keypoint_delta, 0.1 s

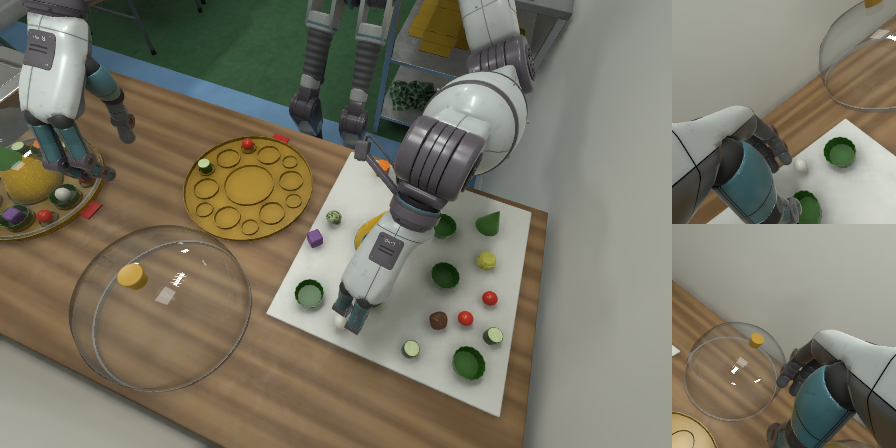R -315 387 341, 0 100 0, -27 0 -96, 48, tips 21 24 153, 34 92 155, 9 92 154. L 60 535 180, 1 100 0, 48 -1 88, 45, tips 21 -26 153, 34 -90 155, 8 -91 154. Base. Camera 624, 2 87 50, 100 -3 0

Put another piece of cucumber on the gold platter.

R500500500501500505499500496t500500500i500500499m500500500 L545506459498501505497499495t500501500i500500500m500501499 B500500500
